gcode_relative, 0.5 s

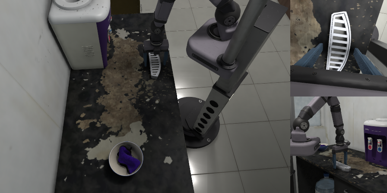R 295 200 24, 0 0 -100, -71 -71 0, 100. Camera -180 844 989, 33 -39 -86, -76 -65 0

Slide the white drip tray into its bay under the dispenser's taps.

G91 G1 X-0.6 Y0.0 Z-2.1 A0.0 B0.0 C0.0 S95.4
